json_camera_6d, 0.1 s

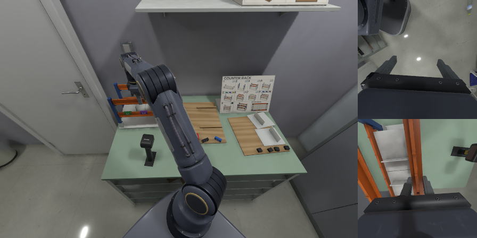R -211 -105 779, 0 66 75, 6 75 -66, 27. L -396 555 162, 0 66 75, -43 68 -60, 110. Base. Head -45 48. Camera 743, 0 -67 -75
{"right": {"position": [-0.211, -0.105, 0.779], "rotation": [0.998, -0.045, 0.035, 0.057, 0.748, -0.661], "gripper": 0.027}, "left": {"position": [-0.396, 0.555, 0.162], "rotation": [0.905, 0.320, -0.280, -0.425, 0.678, -0.600], "gripper": 0.110}, "base": [0.000, 0.000, 0.000], "head": [-0.787, 0.842]}

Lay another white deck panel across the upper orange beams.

{"right": {"position": [-0.212, -0.109, 0.776], "rotation": [0.998, -0.044, 0.035, 0.056, 0.749, -0.660], "gripper": 0.027}, "left": {"position": [-0.396, 0.555, 0.162], "rotation": [0.905, 0.320, -0.280, -0.425, 0.678, -0.600], "gripper": 0.110}, "base": [0.000, 0.000, 0.000], "head": [-0.784, 0.842]}
